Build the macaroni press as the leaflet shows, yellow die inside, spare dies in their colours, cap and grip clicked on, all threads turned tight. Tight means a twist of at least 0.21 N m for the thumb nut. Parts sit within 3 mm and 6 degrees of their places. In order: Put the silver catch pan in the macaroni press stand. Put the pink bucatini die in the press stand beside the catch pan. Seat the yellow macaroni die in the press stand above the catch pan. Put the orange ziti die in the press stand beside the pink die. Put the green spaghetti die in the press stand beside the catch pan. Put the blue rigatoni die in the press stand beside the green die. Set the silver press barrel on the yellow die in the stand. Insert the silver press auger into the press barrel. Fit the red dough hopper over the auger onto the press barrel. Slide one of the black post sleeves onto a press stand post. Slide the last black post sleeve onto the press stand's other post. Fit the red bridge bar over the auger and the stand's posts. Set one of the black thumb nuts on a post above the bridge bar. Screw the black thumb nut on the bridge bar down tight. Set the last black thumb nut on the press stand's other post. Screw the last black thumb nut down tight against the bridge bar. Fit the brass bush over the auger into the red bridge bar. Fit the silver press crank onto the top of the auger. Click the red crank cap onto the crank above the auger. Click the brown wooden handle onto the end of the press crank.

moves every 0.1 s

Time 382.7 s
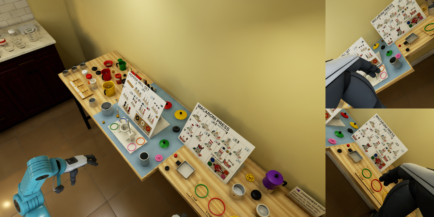C548 R509724293500600500563500578096t515488623i524605624m506606625e539700221 L414713346500600500437500422096t515512623i523394624m506394625e359724322

hold
hold
Li501500500
Li502500500m501500500
Li502500500m502500500
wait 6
Ri501500500
Ri502500500m501500500
Rm502500500
Rm502500500
hold
Ri501500500
hold
hold
R499497499e501501503 L499497499
R499490499e502502508 L499491498e499492498
R499482498e501499510 L499482498e499484497
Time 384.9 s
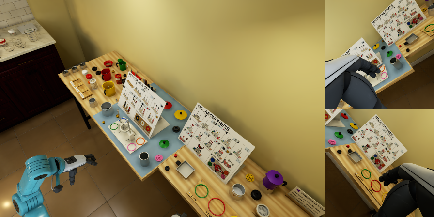C548 R508721292500600500563500578096t515488623i524605624m506606625e539700223 L414710346500600500437500422096t515512623i523394624m506394625e359722321

R499476498501500499500e499494510 L499476498501500500500e502478498
R499473499e496491509 L499473499e503476499
R499476500500500500500e496489506 L499476500e502478498
R500480501e496489504 L500479500e500480498
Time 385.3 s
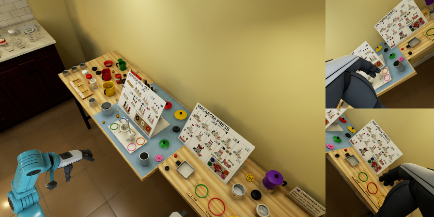C548 R508710292500600501563499578096t515488623i524605624m506606625e538697226 L413699346500600500437501422096t515512623i523394624m506394625e360713320

R500480501e496488504 L500480500e500480498
R500479500e496488504 L500479501e500479498
R501479500e496488504 L501479501e501479498
R501481501e496490505 L502480501e501480499
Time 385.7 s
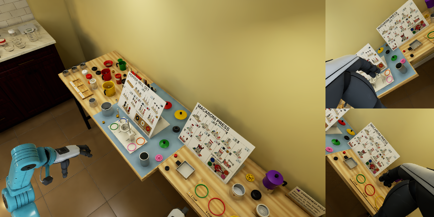C548 R508701292500600501563499578096t515488623i524605624m506606625e537692227 L413691346500600501437501422096t515512623i523394624m506394625e360704319

R501484502e497491505 L502483502e499481499
R501489502e498494504 L501489502499500500500e498486498
R501497502499500500500 L501497502
hold
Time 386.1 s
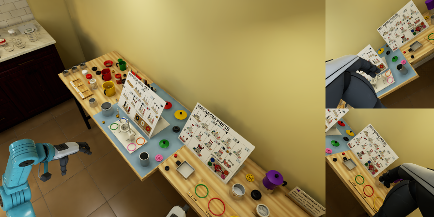C548 R509698293500600500563500578096t515488623i524605624m506606625e536689229 L414687346500600500437500422096t515512623i523394624m506394625e359698319

R501500501
hold
hold
R506505495500502500500t500501500i500497501m500499500e507499493 L507504496500501500500t500499500i501503501m500501500
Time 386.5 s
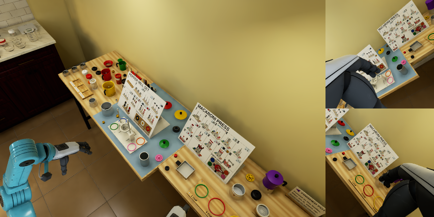C548 R509698292500600500563500578096t515488623i524605624m506606625e536689229 L414687346500600500437500422096t515512623i523395624m506394625e360698319

R514511490500504500500t500506501i500490501m500493500e515499483 L516511493500502500500t500494501i501510501m500507500
R524517482501506500500t500511501i500485501m500488500e523498471 L527519486500504500500t500489501i500515501m500512500
R531523477501508500500t500515501i500488500m500488500e526497461 L535525482500505500500t500485501i500512500m500512500
R535527473500509501500t500513500i500490500m500488500e525496455 L540529479500506500500t500487500i500511500m500512500
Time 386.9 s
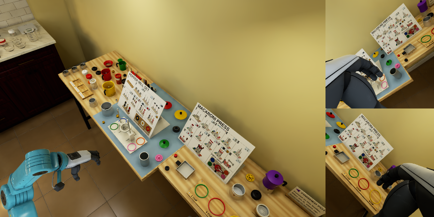C548 R519706285501600501570499571076t515501625i524590626m506594625e544688218 L426696340500600500433500426076t515499624i524410625m506406625e360700320

R537528472499510501500t500512500i500489500m500488500e522497453 L542530478500506500500t500488500i500511500m500512500
R538528471500510500500t500513500i500489500m500488500e518498453 L542530478500506500500t500487500i500511500m500512500
R537528471500510500500t500513500i500489500m500488500e518507458 L542531478500506499500t500487500i500511500m500512500
R537529471500510500500t500511500i500488500m500488500e518516464 L542531479499506499500t500489500i500505500m500512500
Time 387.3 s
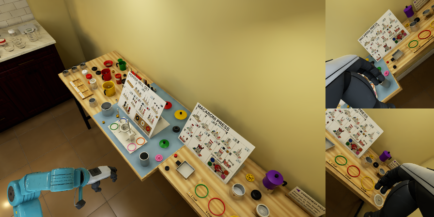C548 R535718272500600500579500561047t515516624i524577626m506579625e552689199 L444709331500600500427500432047t515484624i524423626m506421625e365701323

R538529472500510500500t500509500i500494500m500488500e517521468 L543531479499506500500t500497500i500505500m500505500
R538529472500510500500t500508500i500494500m500495500e515522467 L543530479500506500500t500498500i500504500m500505500
R502501498500500500500t500503500m500495500 L495494501500499500500t500501500i500501500m500501500
Rt500503500 Lt500497499i500502499m500503499
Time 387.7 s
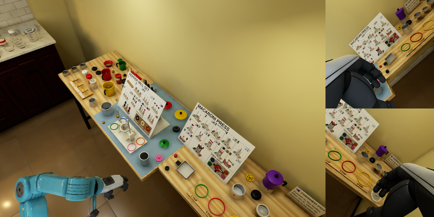C548 R538721270500600500582500558031t515524624i524569626m506570625e555692194 L449713328500600500425500434040t515481624i524427626m506427625e372701326

Rt500502499i500497499m500497499 Lt500496499i500502499m500503499
R502503499t500503499m500497499
Rt500503499 Lt500498500i500501500
Rt500504500i500498500m500497500 L501499500t500496500i500502500m500502500
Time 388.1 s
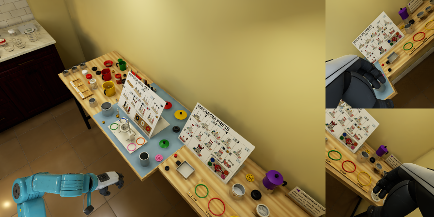C548 R538722270500600500582500558025t515527624i524567625m506567625e555692194 L448713329500600500425499434033t515477624i524429625m506429624e369701325

Rt500499501i500501501m500501501 Lt500501501i500499501m500498501 B506500505
R502500499 B516501514
B528502525
Ri500501500 B538503534
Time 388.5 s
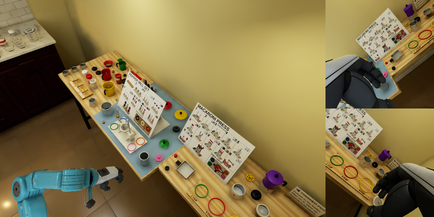C548 R540722282500600501578500562027t515526624i524568626m506568625e559692204 L447712336500600500429500430036t515478625i524428626m506428625e368701328

B547503542
B555504549
B561505554
B564506557
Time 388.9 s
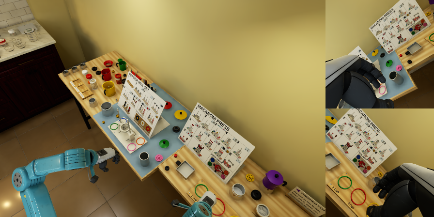C548 R541722319500600500568500573027t515526625i524568626m506568625e571692242 L441712358500600500440500420036t515478625i524428626m506428625e364701337

B565506558
B564506558
B562505556
B558505551
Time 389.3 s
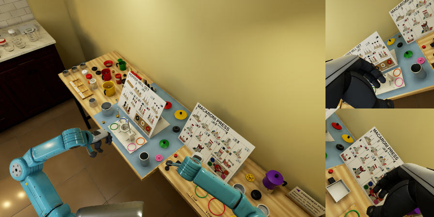C548 R534722360500600500554500584027t515526625i524568626m506568626e577692291 L428712382500600500455499411036t515478625i524428626m506428625e356701348

B551504545
B542503538
B533502530
B523501521
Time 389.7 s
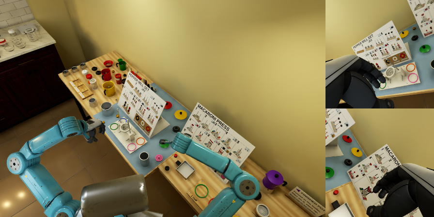C548 R526722386500600500545500589027t515526625i524568626m506568626e576692324 L419712396500600499465499406036t515478625i524428626m506428625e351701354

B511501511
hold
hold
hold
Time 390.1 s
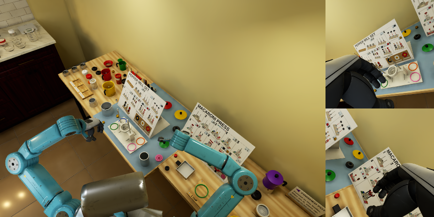C548 R525722387500600500544500590027t515526625i524568626m506568626e575692329 L418712396500600500466500406036t515478625i524428626m506428625e349701355

hold
hold
hold
hold
